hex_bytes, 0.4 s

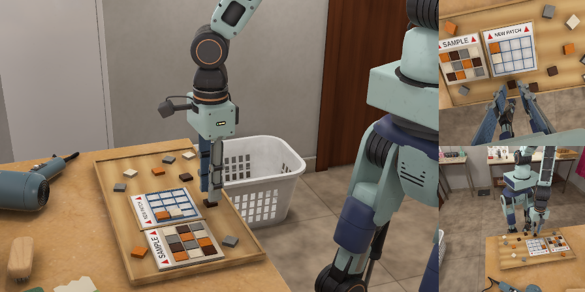R -16 599 1036, 0 100 0, -40 0 92, 31. Base. Camera 653, 0 44 90, 100 0 0

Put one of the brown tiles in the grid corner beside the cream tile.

7FE80284B800800800C6F800800800
